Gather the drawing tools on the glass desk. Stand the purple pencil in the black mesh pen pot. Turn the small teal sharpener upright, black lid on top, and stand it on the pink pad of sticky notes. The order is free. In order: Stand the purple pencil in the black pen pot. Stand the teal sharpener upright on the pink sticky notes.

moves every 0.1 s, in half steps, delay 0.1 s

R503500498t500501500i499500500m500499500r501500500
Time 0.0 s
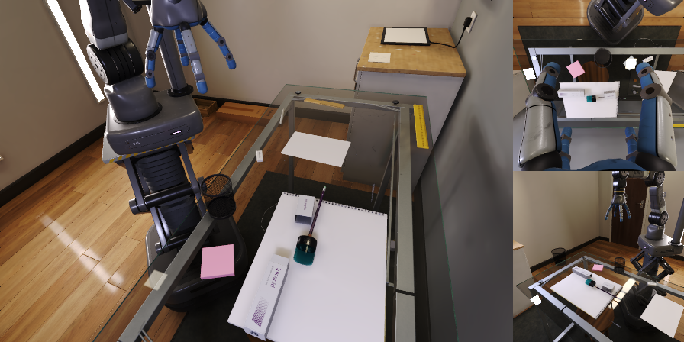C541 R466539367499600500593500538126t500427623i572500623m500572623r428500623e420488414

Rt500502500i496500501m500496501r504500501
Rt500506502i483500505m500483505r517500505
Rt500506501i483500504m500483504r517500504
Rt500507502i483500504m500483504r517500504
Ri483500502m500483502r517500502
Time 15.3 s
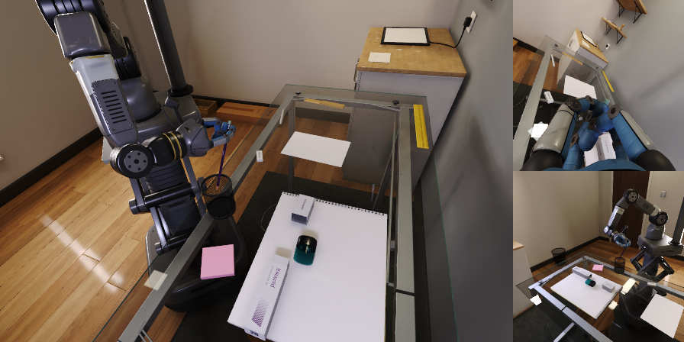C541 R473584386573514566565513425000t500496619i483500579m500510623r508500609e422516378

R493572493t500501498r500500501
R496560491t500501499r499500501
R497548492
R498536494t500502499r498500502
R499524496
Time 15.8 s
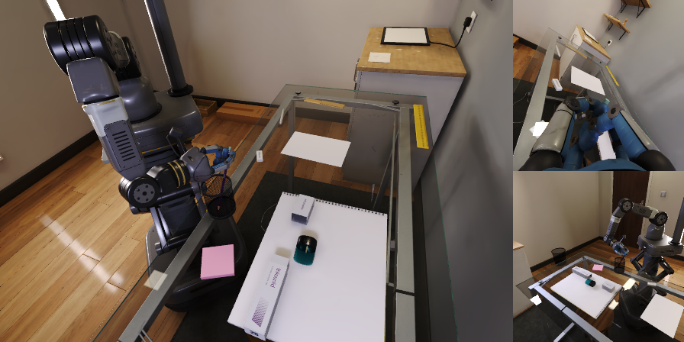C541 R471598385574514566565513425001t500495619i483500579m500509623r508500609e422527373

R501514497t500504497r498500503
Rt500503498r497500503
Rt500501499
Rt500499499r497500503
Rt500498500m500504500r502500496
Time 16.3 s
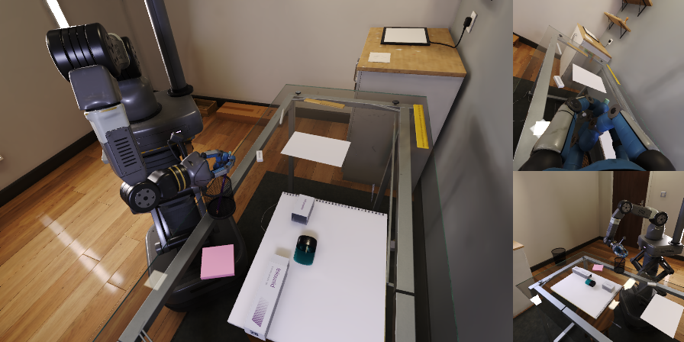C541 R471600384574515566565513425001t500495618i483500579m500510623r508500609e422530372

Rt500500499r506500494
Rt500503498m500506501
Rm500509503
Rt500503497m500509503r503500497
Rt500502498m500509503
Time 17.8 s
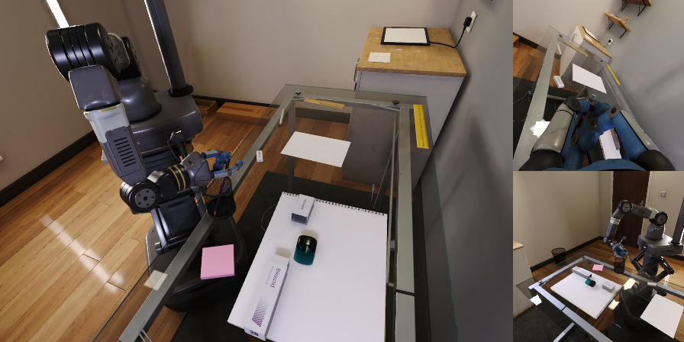C541 R471600383574515566565513425028t500497617i484500579m500538628r511500605e421530372

R504494459486498507500t500499501m500510499
R521498460477496513500t500498502m500509499
R529502464472494516500t500495505m500509499
R531506467469496515500m500509498
R532506469469496515500m500509498
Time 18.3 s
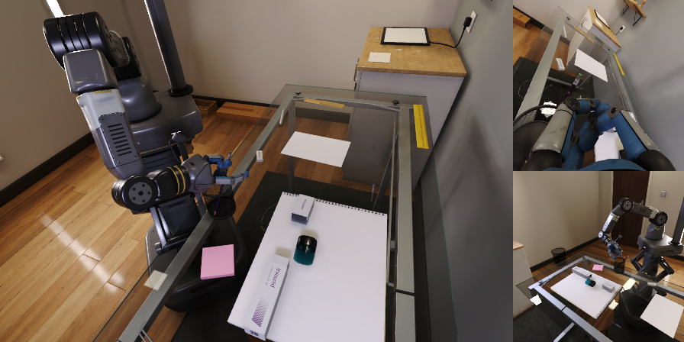C541 R474599374569534564567506426043t500494621i484500579m500550627r511500605e422526374

R532506472468494517500m500508498
R531508475468496517500t500502498m500509497
R529508476469496515500
R529508476469494515500
R531508477469494515500t500502498
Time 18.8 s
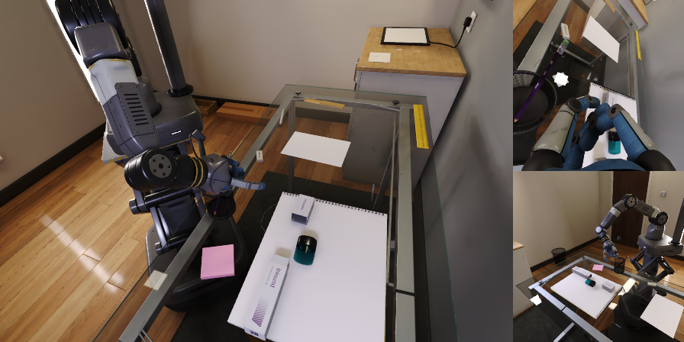C541 R481602367559561553570494429054t500494622i484500579m500561624r511500605e427520379

R529508478469496515500t500502498
R527508480469496515500
R528510481469496515500
R530510480468496517500
R529512478468494517500
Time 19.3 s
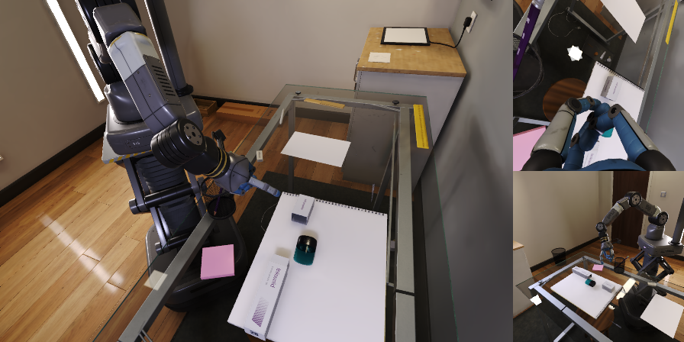C541 R488605361546582535575485436053t500496619i484500579m500563623r511500605e433516384

R528512481469494515500
R528514481469496515500
R528514481469496515500
R528514481469496515500
R530516480469494515500
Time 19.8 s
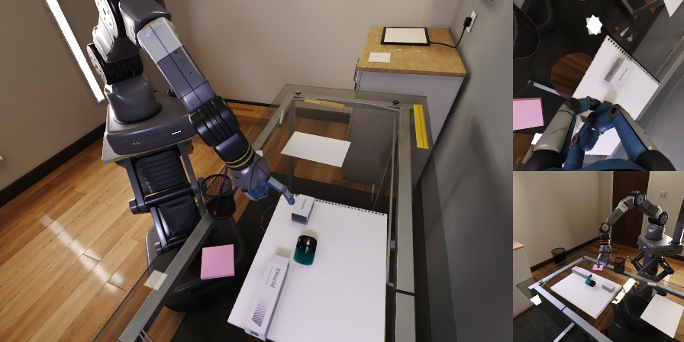C541 R495608355531594510581479446053t500496619i484500579m500563623r511500605e440516390

R530518480469494515500
R529520478469496515500
R527520480468496517500
R527522480468494517500
R527526480469494515500
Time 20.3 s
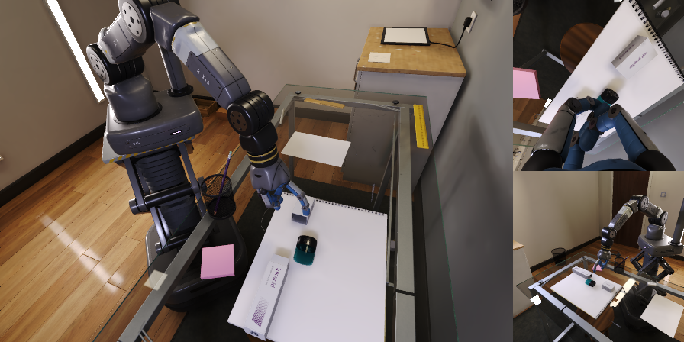C541 R501613349517597483587477457053t500496619i484500579m500563623r511500605e448521394

R528528477471496514500
R524528479473496513500
R518528481476496511500
R512528482486498507500
R510526486491498504500
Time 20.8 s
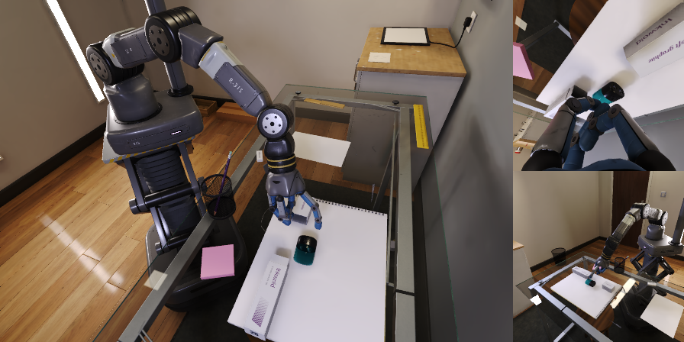C541 R506621343507591460592478466053t500496619i484500579m500563623r511500605e456533398

R506516491
hold
hold
hold
R503510493
R503520491
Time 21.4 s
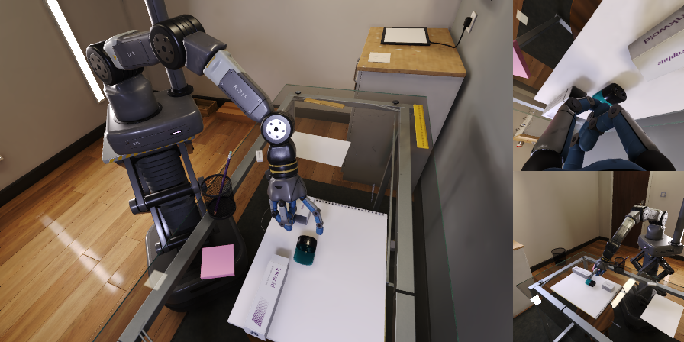C541 R507622342507590458592478468053t500496619i484500579m500563623r511500605e456535398

R503526486
R505530482
R505534482
R506534484
R507528486499500498500
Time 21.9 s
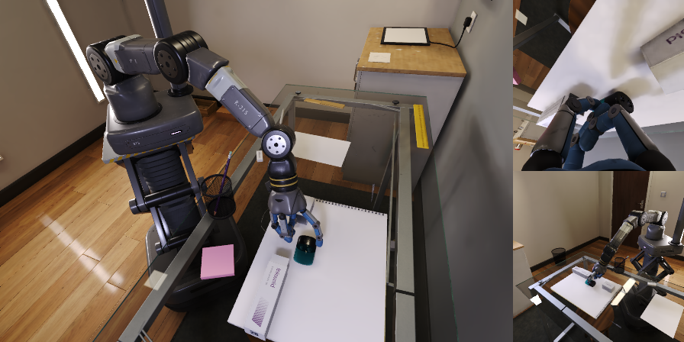C541 R507631339507590458592478468053t500496619i484500579m500563623r511500605e457544395

R506522487
R505516489
R506512491
hold
hold
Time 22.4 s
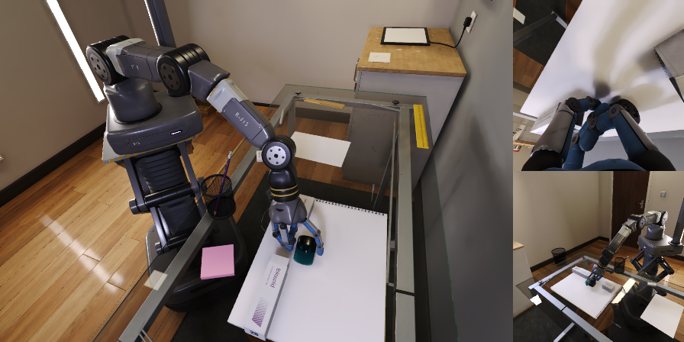C541 R507634337507590457592477468053t500496619i484500579m500563623r511500605e457548394

hold
hold
hold
R508504497
hold
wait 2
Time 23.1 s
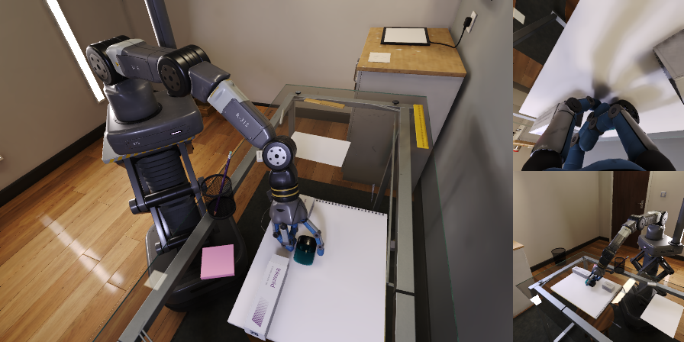C541 R507634337507590457592477468053t500496619i484500579m500563623r511500605e457548395

Rm500487502r505500493
hold
Rm500487501r505500492
Rm500487500r505500492
Rm500487500
Rt500501498m500487500r505500493
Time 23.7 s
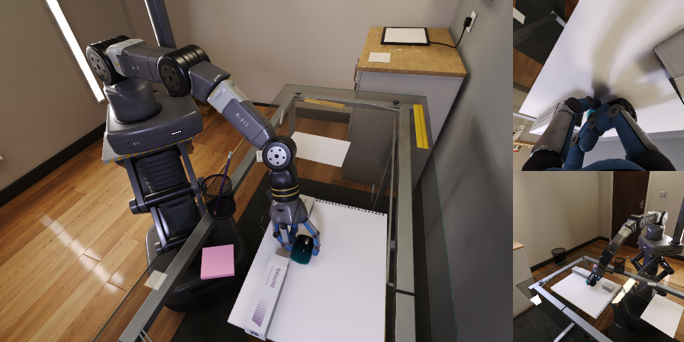C541 R507634337507590457592477468040t500496620i484500578m500549624r512500601e457548395

Rt500500498m500487499r506500491
Rm500487499r507500490
Rt500501498
Rt500503496r506500492
Rt500506495
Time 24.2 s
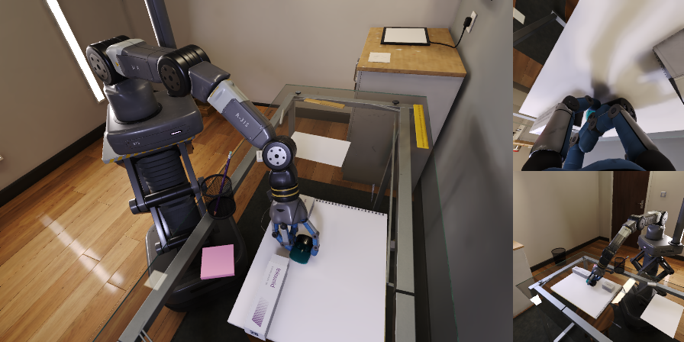C541 R507634337507590457592477468039t500495618i484500578m500548625r513500599e457548395

hold
R504500495t500501503
R501486497503502498500t500502504
R497470499510504493500
R490462499517506489500t500506500
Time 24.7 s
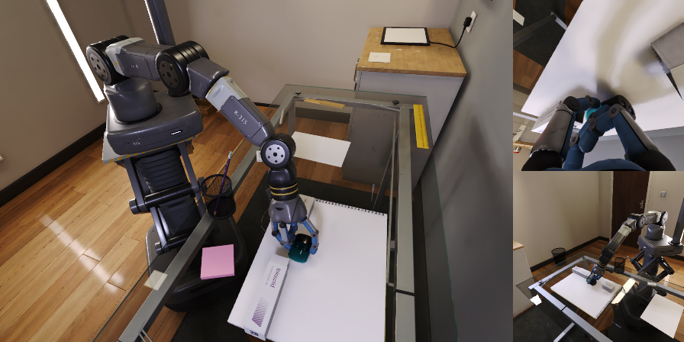C541 R506632337508591459591476466039t500493622i484500578m500546624r513500599e456546394

R482460498523508484500t500510495
R476464497528510481500t500508495
R472470497527510480500
R469474497527510480500
R469478497527510480500
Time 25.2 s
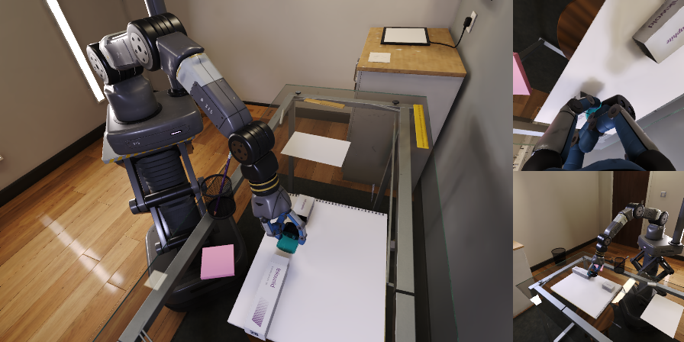C541 R500622338521595479583471453039t500494622i484500578m500546624r513500599e449532389

R469482497527510480500
R468486495527510480500
R466488496527510480500
R466490496527510480500
R466494496527510480500
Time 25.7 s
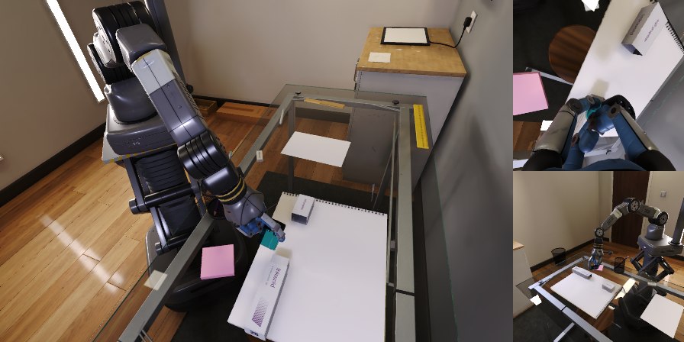C541 R489616338541591502570470436039t500494622i484500578m500546624r513500599e436525382

R466496496529510478500
R466498496529510478500
R465500494527510480500
R463502496528510481500
R462504497527510480500
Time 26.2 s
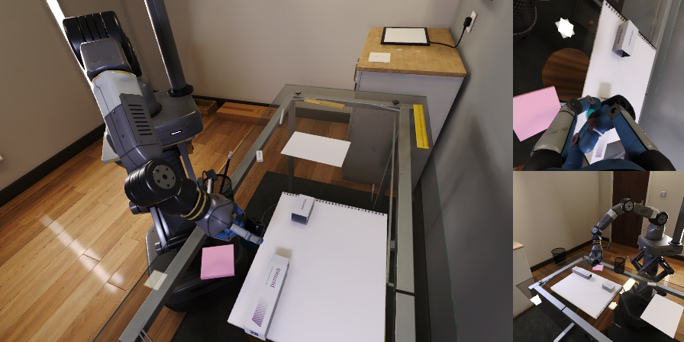C541 R480615338558580518559475423039t500494622i484500578m500546624r513500599e428527376

R462506497527510480500
R462508497527508480500
R462512497527510480500
R462516497527510480500
R462520497527510480500
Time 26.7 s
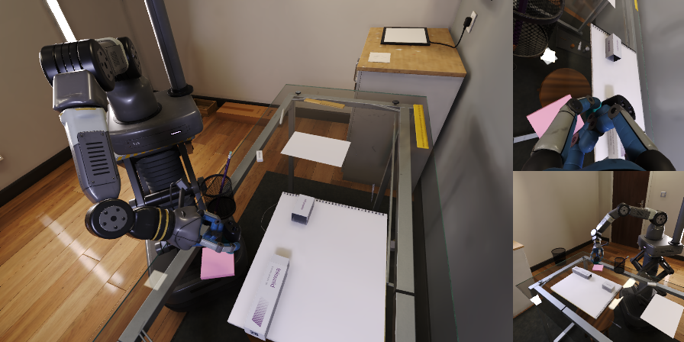C541 R468617338576558531546487412039t500494622i484500578m500546624r513500599e416538368

R462526497526510481500
R469530497522508483500
R477530498520506487500
R487530499513504491500
R494528499507504496500
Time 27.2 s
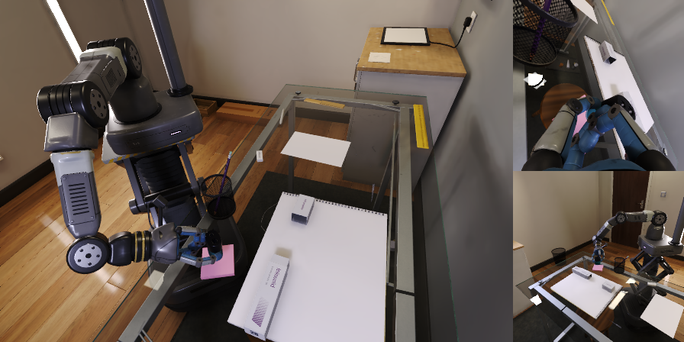C541 R461623338585539535538499408039t500495622i484500578m500546624r513500599e408553366

R499518498503502498500
hold
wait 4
R501502497
hold
hold
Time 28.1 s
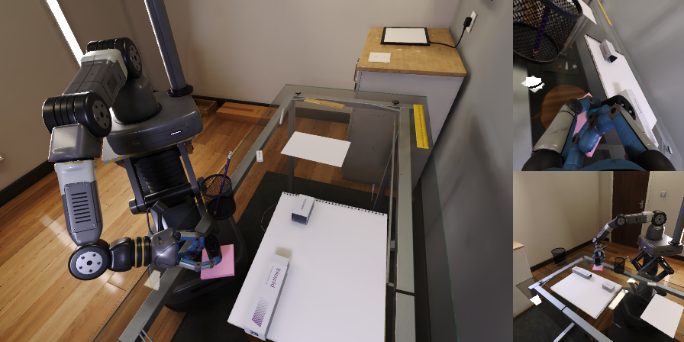C541 R460625338586538535538500407039t500495622i484500578m500546624r513500599e407556366

R502502499
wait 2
R502506499
R502510499
R502512499
R502512496
R502512496
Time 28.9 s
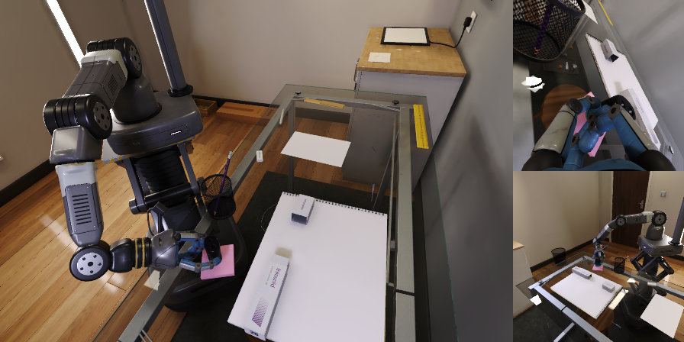C541 R460627338586538535538500407039t500495622i484500578m500546624r513500599e407558366

R502512499
R502512499
R503512498
R503510498
R503502498
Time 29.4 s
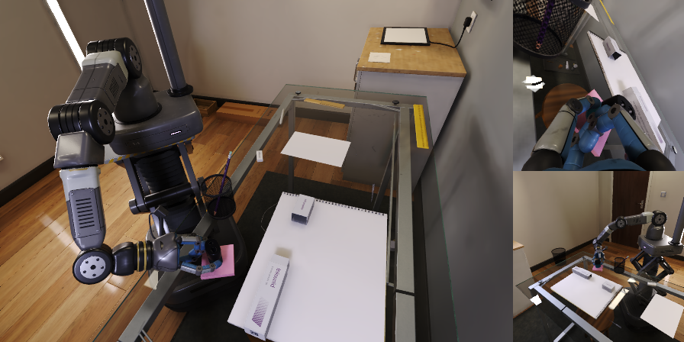C541 R460629338586538535538500407038t500494622i484500578m500546624r513500599e407561366

hold
hold
R502502499
hold
hold
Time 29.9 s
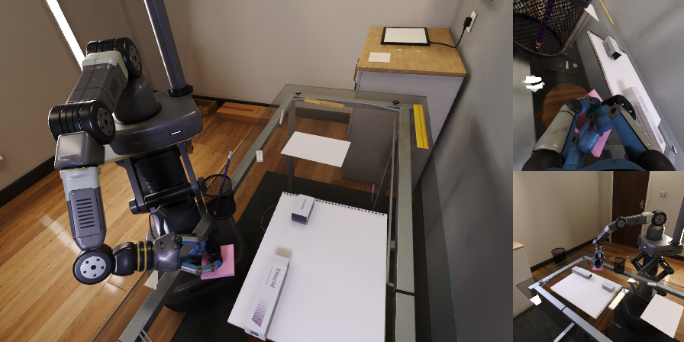C541 R460629338586538535537500407039t500495622i484500578m500546624r513500599e407561366

Rt500496501m500505500
Rt500490501m500512499
Rt500490502m500513499
Rt500490501m500513498
Rt500490501m500509499
Rt500492500
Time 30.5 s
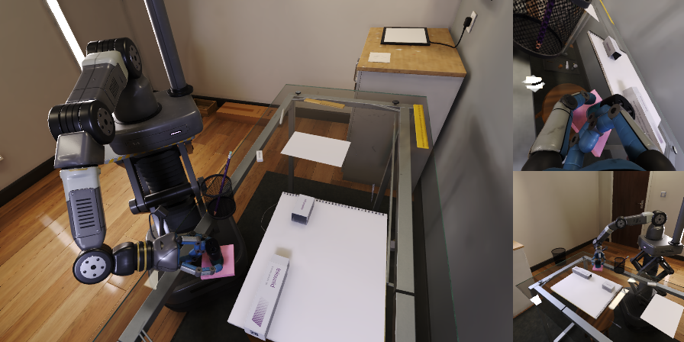C541 R460629338586538535537500407063t500483624i484500578m500560623r513500599e407561366

Rt500496499m500504500
Rt500501498m500504500
Rt500503497
Rt500504497m500501500
Rt500504497
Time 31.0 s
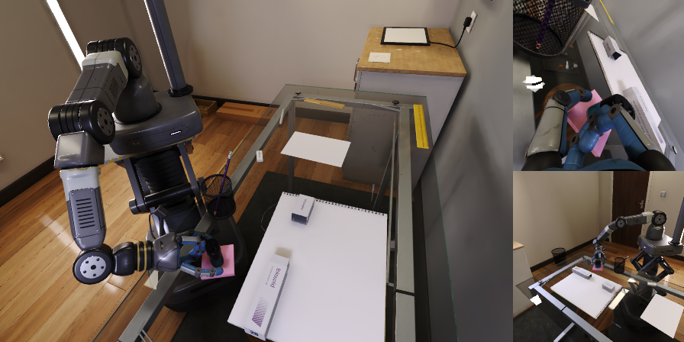C541 R460629338586538535537500407073t500480622i484500578m500566623r513500599e407561366

hold
R501500497
R487494492t500500501
R470482484
R455464479
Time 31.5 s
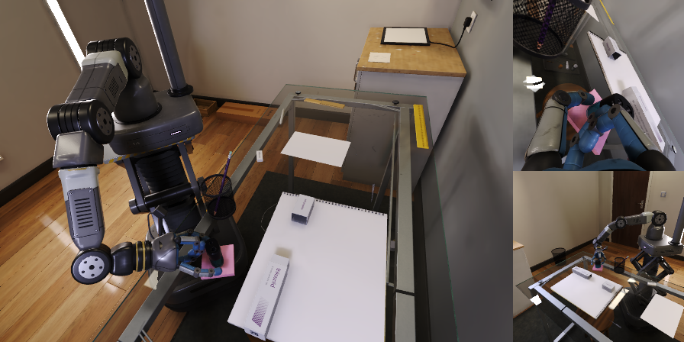C541 R457628337586538535538500407069t500483620i484500578m500566623r513500599e405560366

R448450477
R455436479
R465428483
R476432489
R487440494
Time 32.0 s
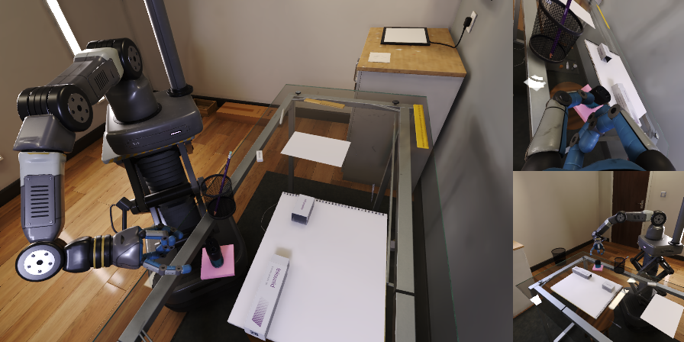C541 R445611332586538534537500407070t500483620i484500578m500566623r513500599e399546365

R495454496
R501468497
R502484496
R503496498
hold
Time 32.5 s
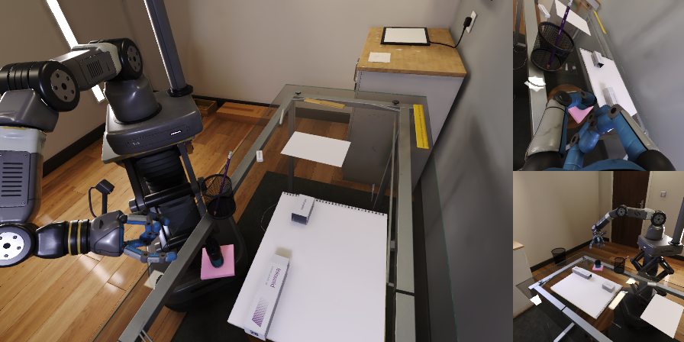C541 R444602331586538535537500407070t500483620i484500578m500566623r513500599e398540366

hold
hold
hold
hold
hold
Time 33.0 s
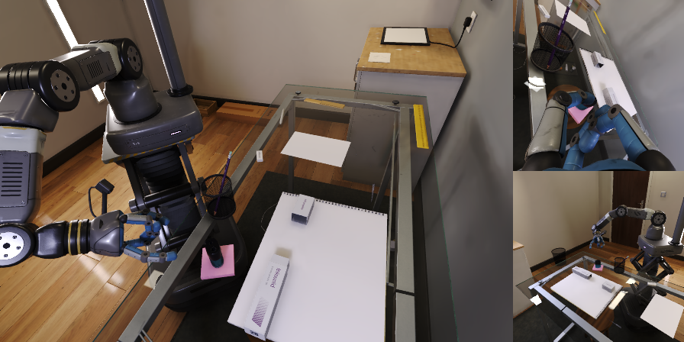C541 R444602331586538535537500407070t500483620i484500578m500566623r513500599e398540366

hold
hold
hold
hold
hold
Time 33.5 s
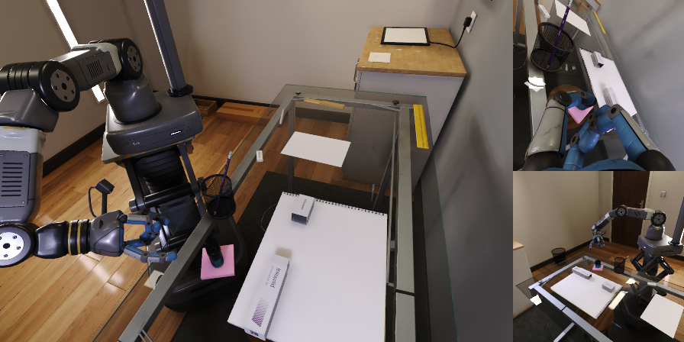C541 R444602331586538535537500407070t500483620i484500578m500566623r513500599e398540366

done
